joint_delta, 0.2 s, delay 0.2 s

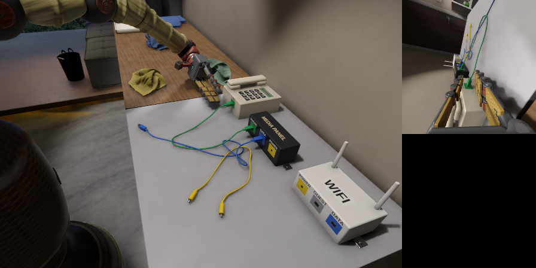R joints -9 71 10 46 -62 100 29, 745 -126 770, -27 -93 -27, -17 32 -93, 30. Torso joints 69. Camera 228 -643 1175, 51 58 -63, 76 -65 1

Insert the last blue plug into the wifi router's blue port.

R508418509574595459355500
